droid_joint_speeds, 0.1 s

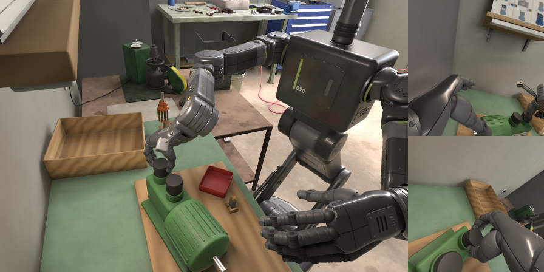R joints 89 3 -85 55 52 -110 114, 601 -87 179, 0 0 -100, 35 -94 0, 37, tips 15 21 124, 24 74 126, 6 73 125, -10 40 65, -21 39 59. L joints 47 29 8 96 65 -84 33, 566 267 349, 20 -79 -58, -97 -11 -20, 96, tips 15 12 123, 21 -106 124, 4 -106 125, -13 -107 122, -28 -104 102. Torso joints 319. Base. Camera 831 371 670, -51 -62 -60, -80 60 6

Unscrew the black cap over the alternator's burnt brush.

[0.00, 0.03, -0.01, 0.04, -0.01, 0.04, -0.07, 0.79, 0.001, 0.033, -0.023, -0.001, -0.026, -0.012, -0.003, -0.027, -0.014, 0.000, 0.000, -0.013, -0.002, 0.001, -0.012, 0.00, 0.00, -0.01, 0.00, 0.00, 0.00, 0.00, 0.00, 0.000, 0.000, 0.000, 0.000, 0.000, 0.000, 0.000, 0.000, 0.000, 0.000, 0.000, 0.000, 0.000, 0.000, 0.000, 0.000, 0.000, 0.000, 0.00]
